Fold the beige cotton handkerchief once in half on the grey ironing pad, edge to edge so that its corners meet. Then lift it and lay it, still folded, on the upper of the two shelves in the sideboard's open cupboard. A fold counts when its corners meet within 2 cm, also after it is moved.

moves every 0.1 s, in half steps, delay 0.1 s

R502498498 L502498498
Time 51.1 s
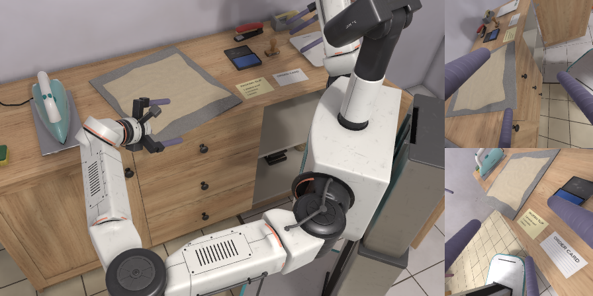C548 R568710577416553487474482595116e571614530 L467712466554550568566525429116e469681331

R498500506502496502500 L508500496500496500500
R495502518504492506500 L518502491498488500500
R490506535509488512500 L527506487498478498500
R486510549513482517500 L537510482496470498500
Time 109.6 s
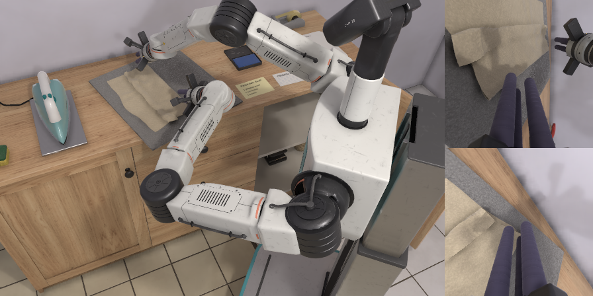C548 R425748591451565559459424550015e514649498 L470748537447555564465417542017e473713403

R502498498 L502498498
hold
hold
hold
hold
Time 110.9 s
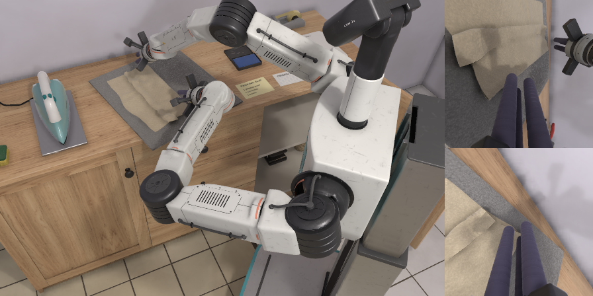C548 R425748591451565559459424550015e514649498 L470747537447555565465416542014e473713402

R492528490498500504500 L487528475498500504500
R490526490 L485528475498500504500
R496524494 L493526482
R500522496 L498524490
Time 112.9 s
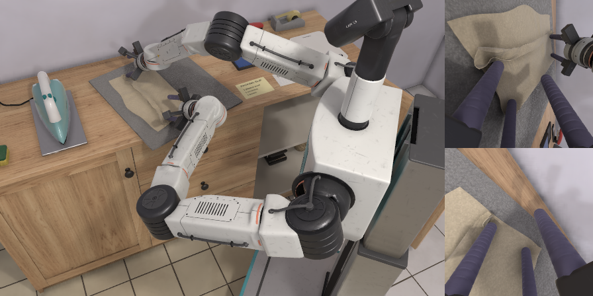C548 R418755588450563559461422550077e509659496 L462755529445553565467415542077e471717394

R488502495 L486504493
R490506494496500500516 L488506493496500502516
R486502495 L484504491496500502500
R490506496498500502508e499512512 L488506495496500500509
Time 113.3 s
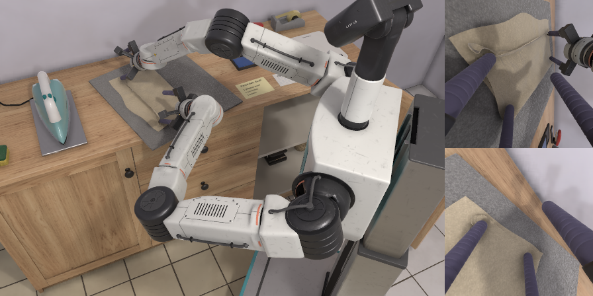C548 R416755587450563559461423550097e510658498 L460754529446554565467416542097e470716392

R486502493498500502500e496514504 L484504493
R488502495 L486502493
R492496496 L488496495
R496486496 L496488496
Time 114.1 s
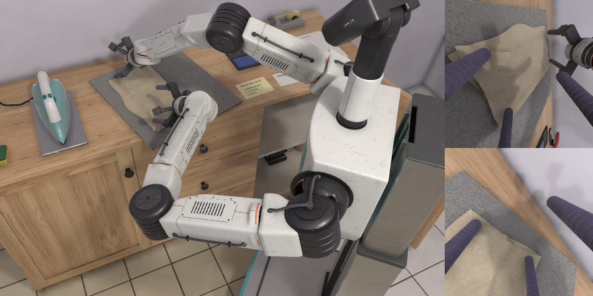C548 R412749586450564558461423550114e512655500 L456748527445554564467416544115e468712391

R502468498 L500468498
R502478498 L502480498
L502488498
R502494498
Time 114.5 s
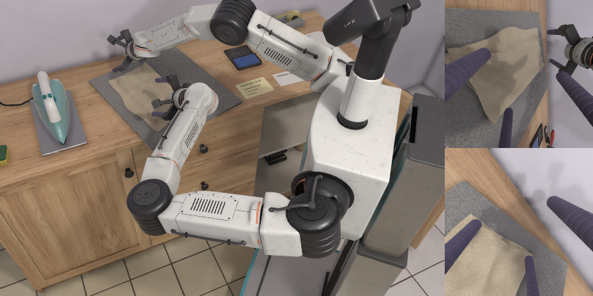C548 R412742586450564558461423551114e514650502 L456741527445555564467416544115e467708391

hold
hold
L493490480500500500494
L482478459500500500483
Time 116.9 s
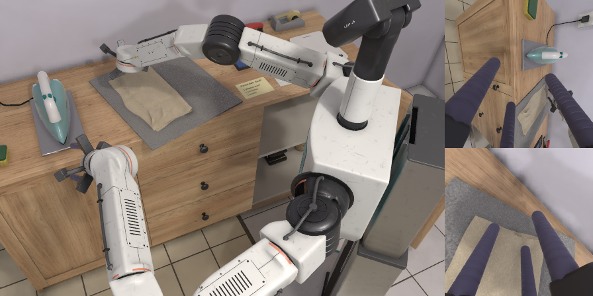C548 R411749581469564570474424559060e509662496 L410721437445561557457421544081e481694310

R502498500 L502498502
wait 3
R504498502 L504498504
R504498504 L504498506
hold
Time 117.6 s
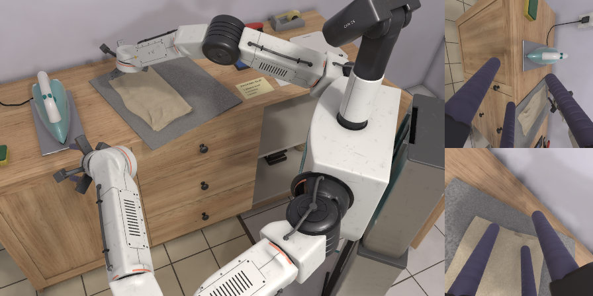C548 R411749581469564570474424559060e509662496 L410721437445561557457421544081e482693310

R504500502
hold
hold
R504500498500506500500
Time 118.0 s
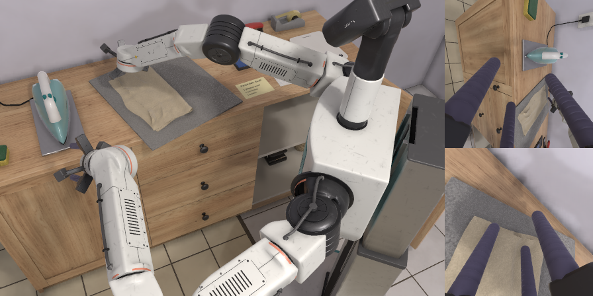C548 R411749582469564570474424559060e509662496 L410721437445561557457421544081e481693310

R504504498500512502500
R504508496500518502500
R504510496500520502500
R504508496500518502500
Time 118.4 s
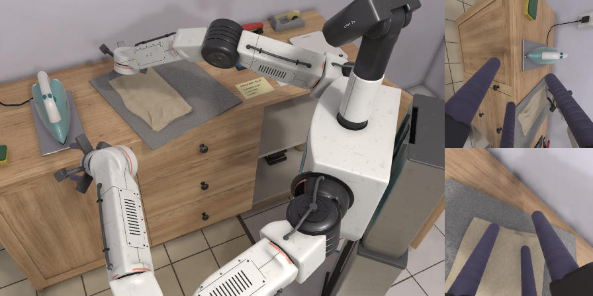C548 R412750581475564572480423561060e507665496 L410721437445561557457421544081e481693310

R506508496500516502500
R504514498 L504496502
R504518500
R504516500
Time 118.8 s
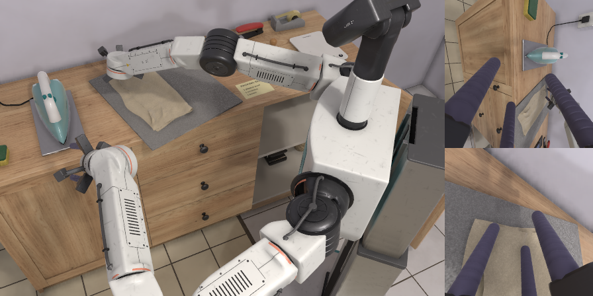C548 R411753580482564575488423563060e506672496 L410721437445561557457421544081e481693310

R502510500500500500500
R504508500
R506508502500500500503
R504504502
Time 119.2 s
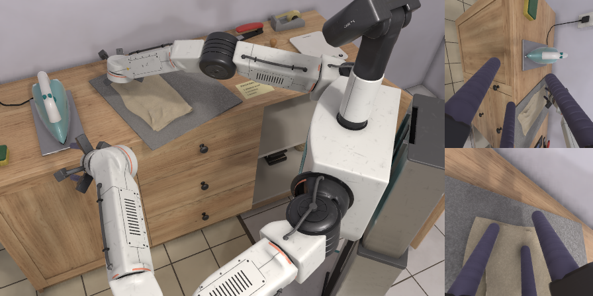C548 R411756580483564575488423563060e506675496 L410721437445561557457421544081e481693310

R504502500500500500510
R502502502
R498504502498500500508
R496502502
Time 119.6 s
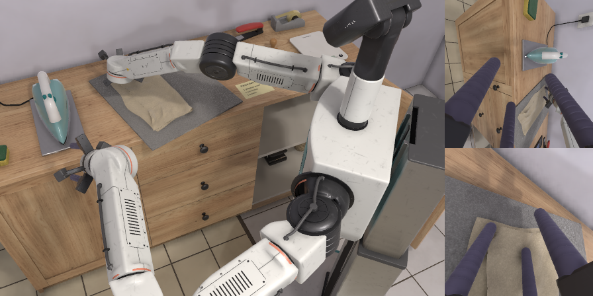C548 R411756580483564575487423562070e506676497 L410721437445561557457421544081e481693310

R498504502500500500508
R496502502
R496504502498500502506
R494502502
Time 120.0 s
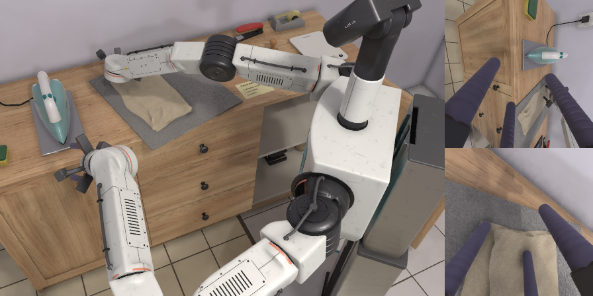C548 R410755580483564575487423562086e506678498 L410721437445561557457421544081e481693310

R496502502
hold
hold
R502496500
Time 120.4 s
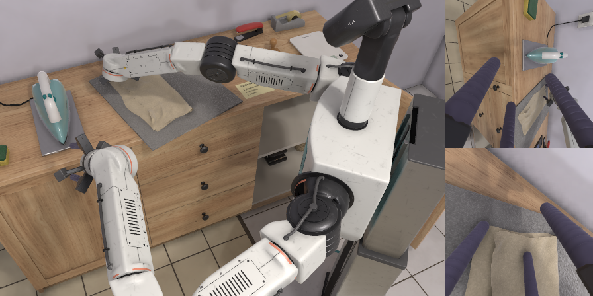C548 R408755580483564575487423563091e506680499 L410721437445561557457421544081e481693310

R502488500
R504474502
R504462500
R504456500
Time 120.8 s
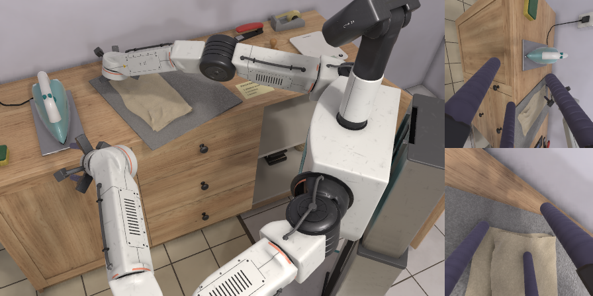C548 R408754580483564575487423563092e506678499 L410721437445561557457421544081e481693310

R506460500e498492494
R506476500e500500494
hold
hold
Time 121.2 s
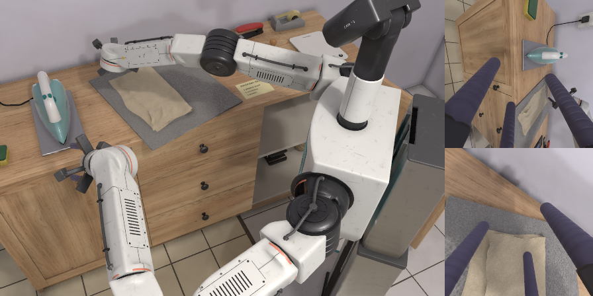C548 R408745580482564575488423563092e506673497 L410721437445561557457421544081e481694310

R504498502
R504498502
R504500504500492498500
R504504508498484498497
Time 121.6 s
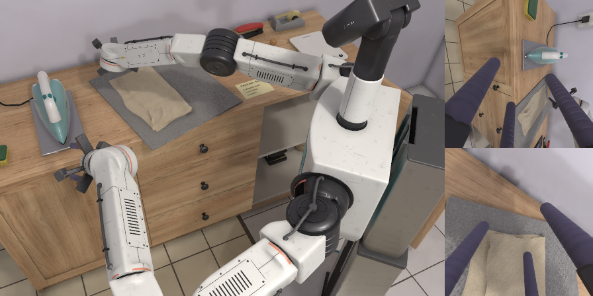C548 R408745580482564575488423563092e506673497 L410721437445561557457421544081e481694310

R505506512494478498500
R503510512492470498500
R503512514492466496500
R503512514492466496500
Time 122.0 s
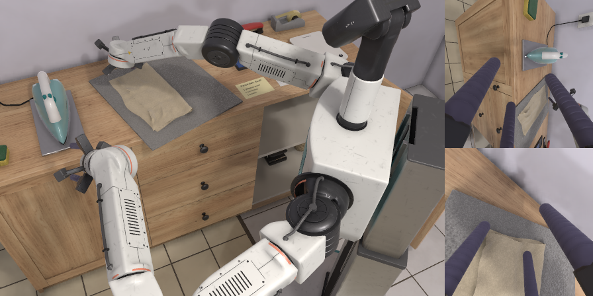C548 R408747583472567569475426562089e509665500 L410721437445561557457421544081e481694310

R503512514492464496500
R503512514492464498497
R505512512492466498500
R504510510492470498500
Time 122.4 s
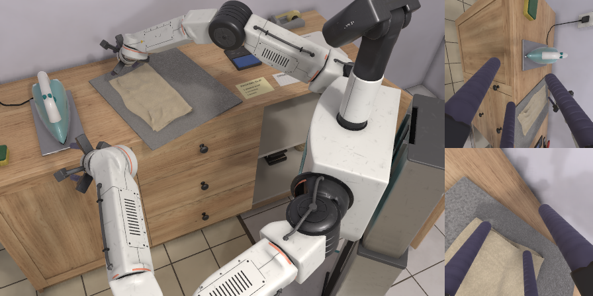C548 R408750586457571555457430557086e514658512 L410721437445561557457421544081e481694310

R504508508494478498500
R504504506496484498500
hold
R502498500
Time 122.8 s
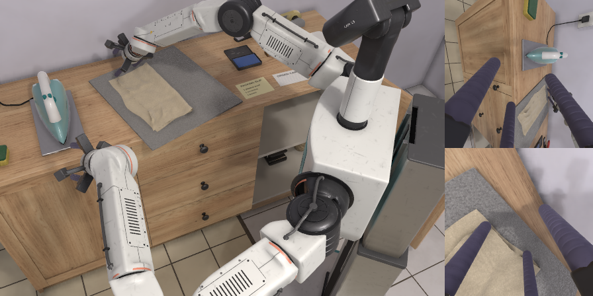C548 R408752587449574544446433551086e520658524 L410721437445561557457421544081e481694310

hold
hold
R504508500
R506518500
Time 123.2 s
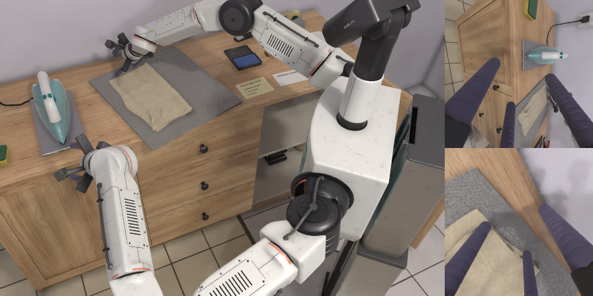C548 R408752587449574543445433551086e521658525 L410721437445561557457421544081e481694310

R504516498
R502510498500500502500
R502506500
R504506500
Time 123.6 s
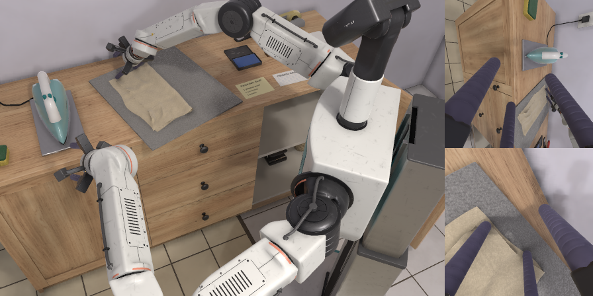C548 R408756587449574543446433551086e520660524 L410721437445561557457421544081e481694310

hold
hold
hold
R504506500498502500507
R500504500498504500500
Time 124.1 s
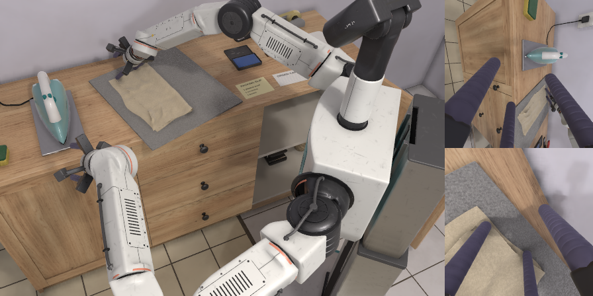C548 R408756587448574543446433550085e519660524 L410721437445561557457421544081e481694310

R498504498498504500513
R496502498500504500500
R500506500500506500505
R498504498498506502500e487518489
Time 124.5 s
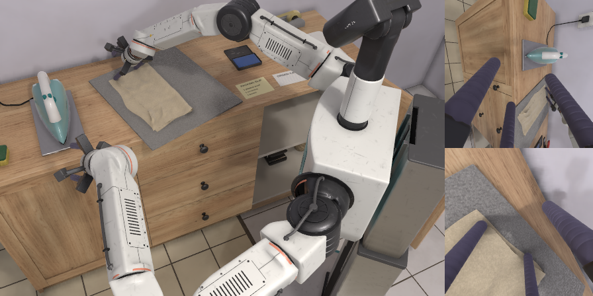C548 R407755587450574545447433552098e518661523 L410721437445561557457421544081e481694310

R498506500498506502506
R496504498498504500500
R498506500498506500504
R496504500
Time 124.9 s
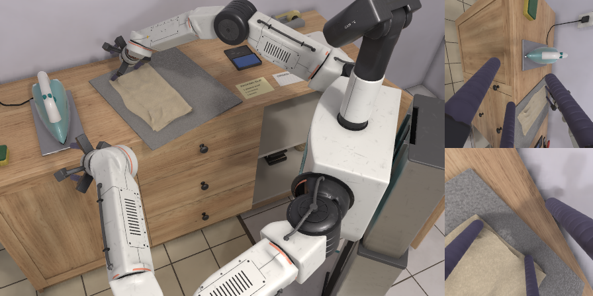C548 R406755587452574547449433554109e517663521 L410721437445561557457421544081e481694310

R498504498498504502500
hold
R500504498
R502498498
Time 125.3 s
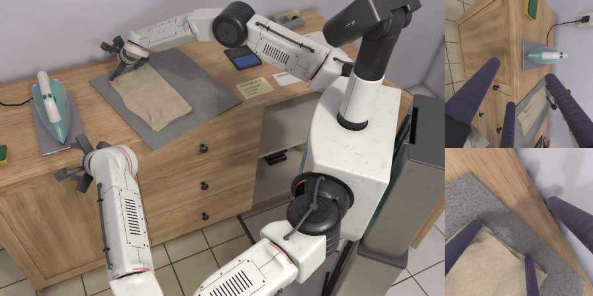C548 R405755588453574548451433555113e516664520 L410721437445561557457421544081e481694310

R502490498
R502474500
R504462500
R504456498
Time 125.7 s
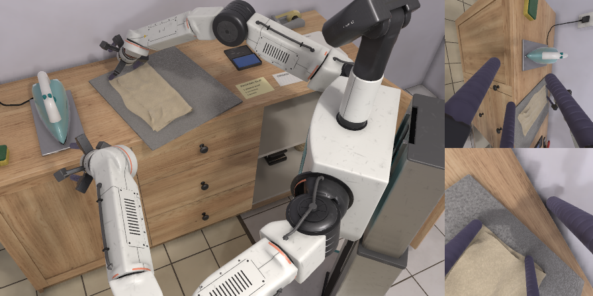C548 R405754587453574548451433555113e516662520 L410721437445561557457421544081e481694310

R502460498
R502476500
hold
hold
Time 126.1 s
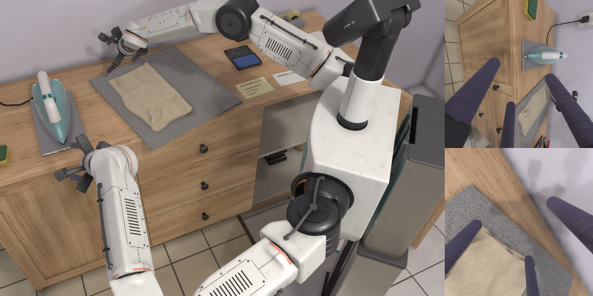C548 R405745587453574548451433556113e518658520 L410721437445561557457421544081e481694310

R504498500
R504498500500500500490
R506504498500496500500
R508514496500490500474
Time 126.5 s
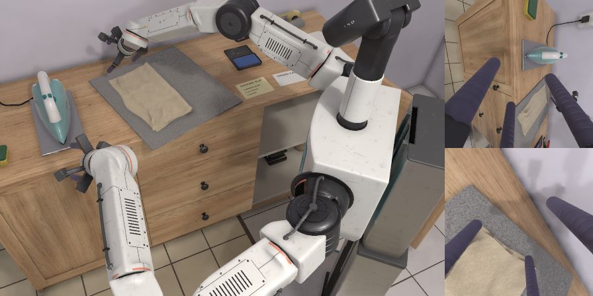C548 R405745587453574548451433555113e518658520 L410721437445561557457421544081e481694310

R510522496502486498500
R512526495502484498484
R512524495500484498500
R508520496500488500500
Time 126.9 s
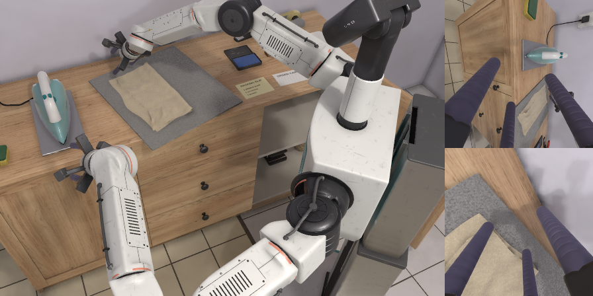C548 R406750587449574544445433550078e520658523 L410721437445561557457421544081e481694310

R506520498500494500500
R506520498
R504514498e490518494
R502510498
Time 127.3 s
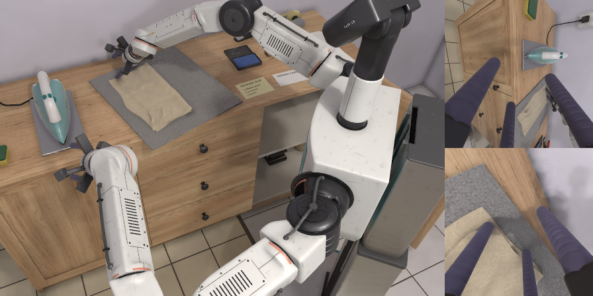C548 R407755586447575541442433547078e521659526 L410721437445561557457421544081e481694310

R502506498
R504506500
hold
hold
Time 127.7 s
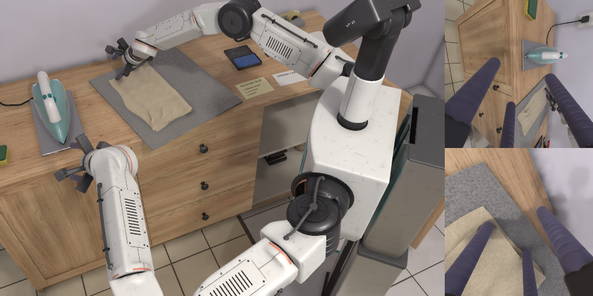C548 R407756586447574541442433547078e520660525 L411721437445561557457421544081e481694310

hold
R504506500
R504508502498500500506
R502508500498502502500
R500506500500504500510
R498506498500504500500
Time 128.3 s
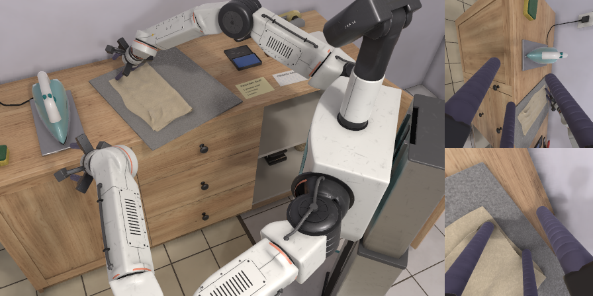C548 R407756586447574541443433547079e520661525 L411721437445561557457421544081e481694310

R500508500498504500505
R498508500498504500500 L502498502
R500508500498504500505
R498508500498504500500
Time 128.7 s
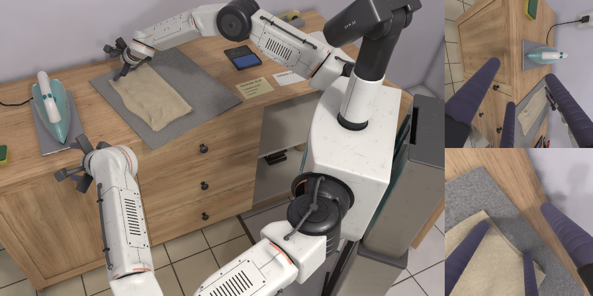C548 R406756586449574543444433549092e518662523 L410721437445561557457421544081e481694310

R498508500498504500505
R498506498498504502500
R498508500498504502504
R498506498
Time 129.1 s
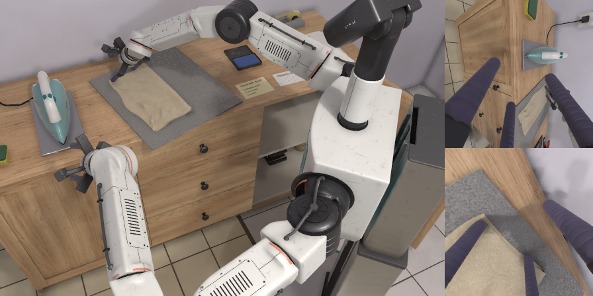C548 R405755586450574544445433550102e517663522 L410721437445561557457421544081e481694310

R500508498498502500500
hold
R500508498
hold
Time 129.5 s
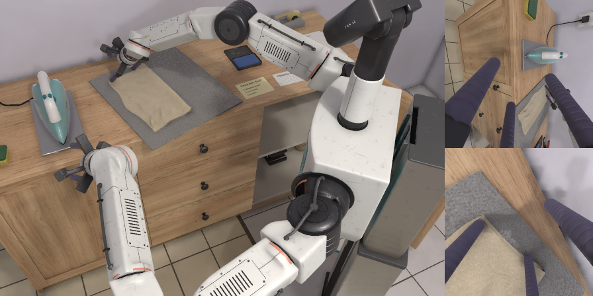C548 R404755586451575544445434551105e517664522 L410721437445561557457421544081e481694310

hold
R502492500
R504476500
R506464498500500502500
